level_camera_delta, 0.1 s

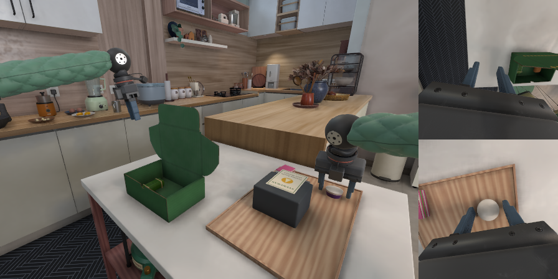R 380 336 519, 20 95 23, 77 0 -64, 62. L -294 150 758, 17 99 0, 61 -11 -78, 40. Base. Camera 364, 0 31 95, 100 1 0

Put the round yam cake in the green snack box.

R499500500500500500497 L500500500 B500500500
